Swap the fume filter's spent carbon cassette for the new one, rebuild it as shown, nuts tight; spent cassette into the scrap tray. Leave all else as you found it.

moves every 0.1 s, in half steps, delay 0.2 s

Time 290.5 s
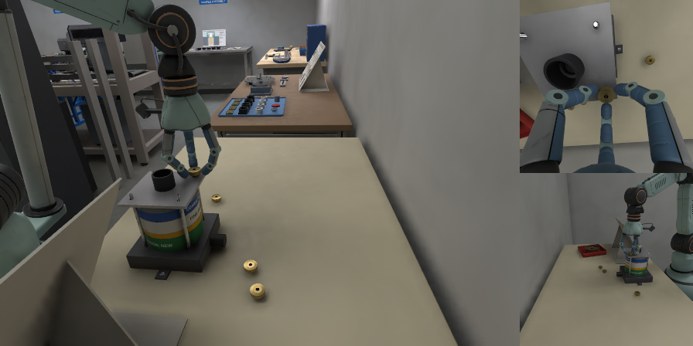C528 R463566381500600500554500584030t500477647i520511646m480512647e384475360

R500502500500436500500
R498504499t500505500i496498500m505497500
R498504499500508500500t500502499i497499499m503499499
R500502500500528500500t500509496i489494494m512493494
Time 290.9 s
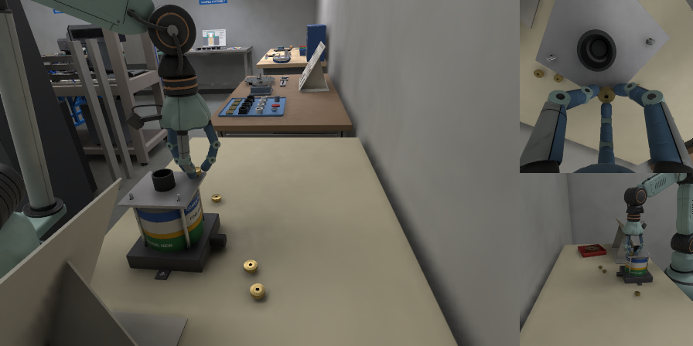C528 R463566381500600500498500600024t500481647i518510647m483510647e384475360

R500502500500564500500t500516492i480489488m520488487
R500500500500600500500t500520488i475486483m525485482
R499500502498616499500t500518490i478488486m522486485
R499500502498618499500t500520489i475487484m523485483
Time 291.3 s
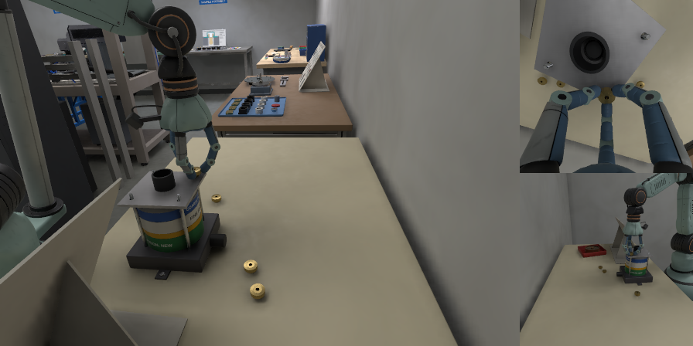C528 R463567381500600500532500595019t500483646i516508646m485509646e384475360

R500498500500620500500t500521489i474487483m525483482
R500498500500620500500
R500500500500620500500
R500500500500620500500
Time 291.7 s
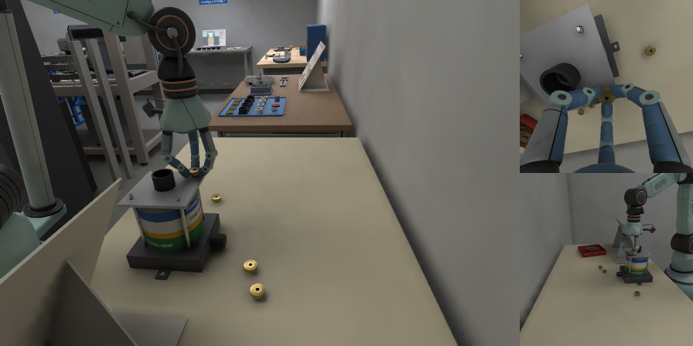C528 R463567381500600500594500535019t500483646i516508645m486509645e384475360

R500498500498618499500
R500500500498620499500
R500500500500620500500
R500498500500620500500
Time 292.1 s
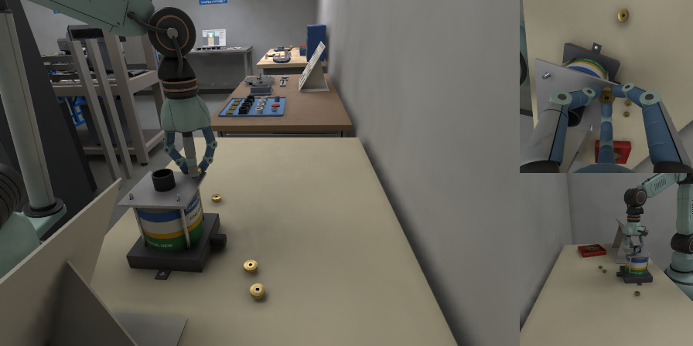C528 R463567381500600500586500450019t500483646i516508645m485509646e384475360

R500500500498620499500
R500500500498618499500
R500498500500620500500
R501500498500622500500
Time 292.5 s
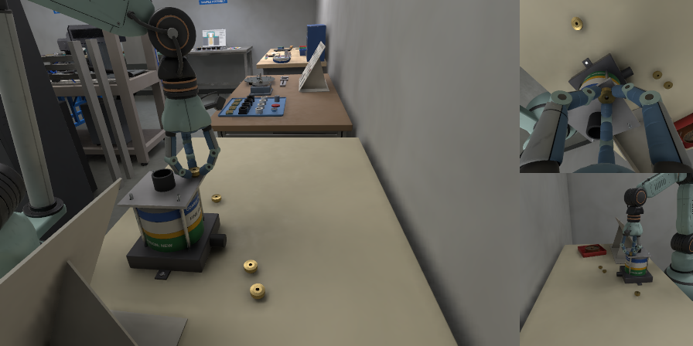C528 R463567381500600500515500401019t500483646i516508645m486509646e384475360

R501500498498620499500
R500500500498610499500
R500500500500572500500t500521488m525483481
hold
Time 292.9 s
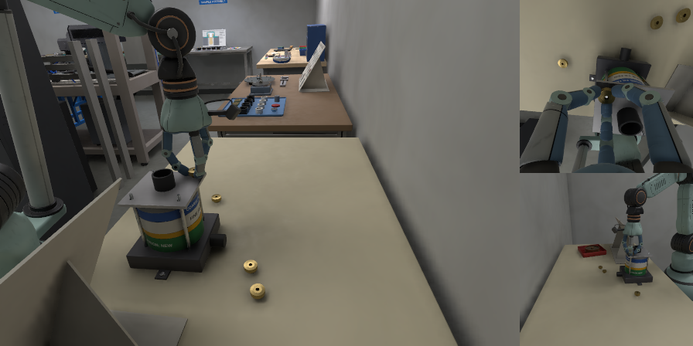C528 R463567381500600500433500426019t500483646i516508645m485509646e384475360

Rt500516492i480491489m518486488
hold
Rt500518490i477490487m521484485
Rt500520489i475488485m524483483
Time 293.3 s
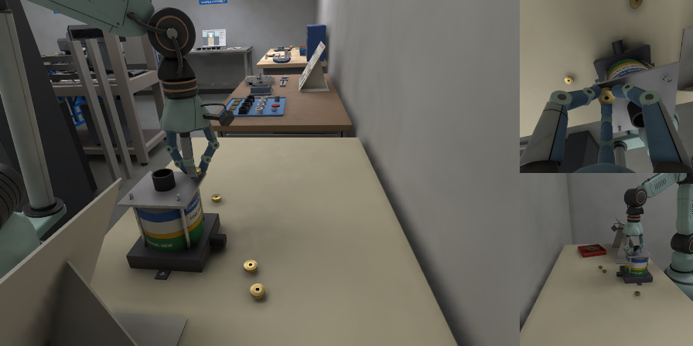C528 R463567381500600500419500441019t500483646i516508645m485509646e384475360

Rt500521488i474487483m525483481
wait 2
R500498500t500511495i486493493m514490492
R500494500500494500500t500499500i499500500m501500500
R500488500500452500500t500498500i502501500m498501500
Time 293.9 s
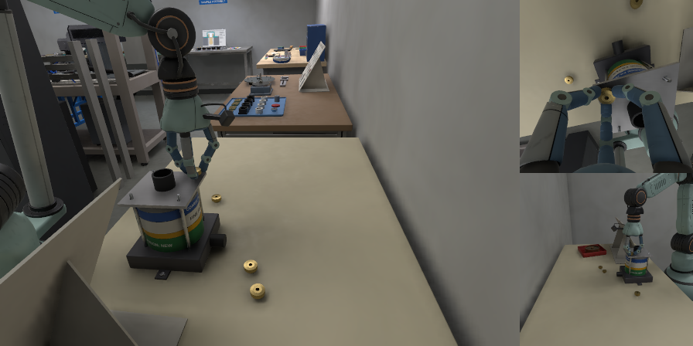C528 R463567381500600500419500441019t500483646i515509645m485508646e384475360

R500482500500408500500t500497500i503501500m498501500
R500486500500388500500m499501499
R502494501500382500500m498501500
R502500501502384501500t500498500i501501500m498502500
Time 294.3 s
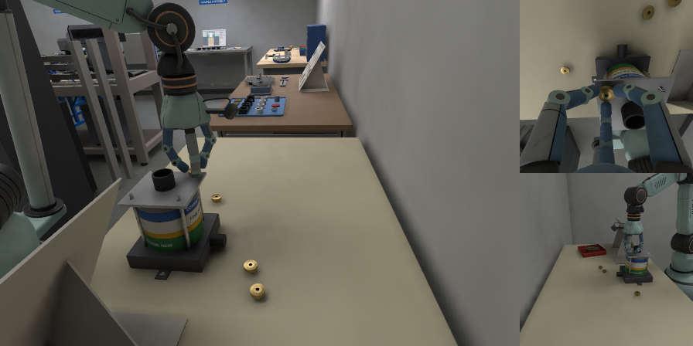C528 R463564381500600500453500412024t500480646i518510646m483510646e384475359

R500500500502382501500
R499500497500384500500i501501501m499501501
R498502499500382500500t500499501
R500510500502382501500m499500500
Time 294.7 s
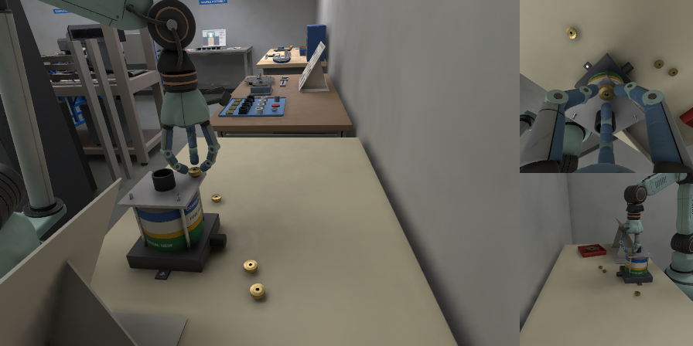C528 R463564382500600500538500407028t500478646i519511646m481511646e384475359

R502516501502384501500
R502512501500384500500
R500504500500382500500
R498500499502382501500
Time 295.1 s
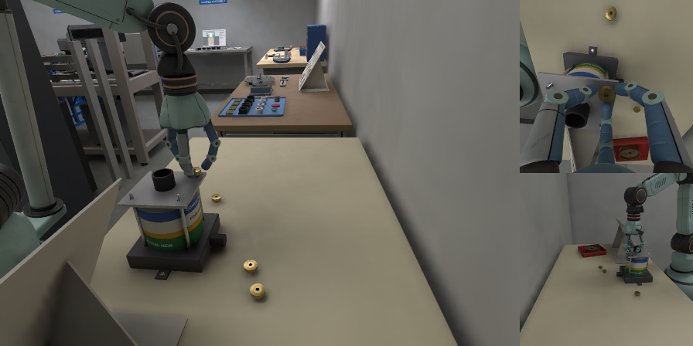C528 R463566381500600500595500470030t500477647i520511647m480511646e384475360

R500500500502382501500
R500500500500382500500
R500500500500384500500
R500500500500384500500
